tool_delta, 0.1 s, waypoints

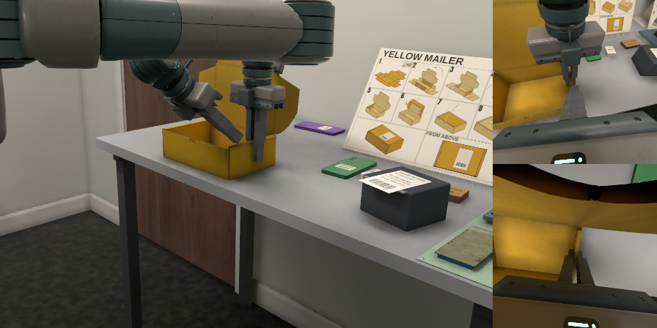R 29 359 1165, 0 100 0, 72 0 -69, 9. L -18 301 1116, 62 67 40, 62 -11 -78, 0. Base. Camera 403, 1 31 95, 100 -2 0

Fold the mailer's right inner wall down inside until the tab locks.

R500500506500500500499 L486497513500499499500 B500500500
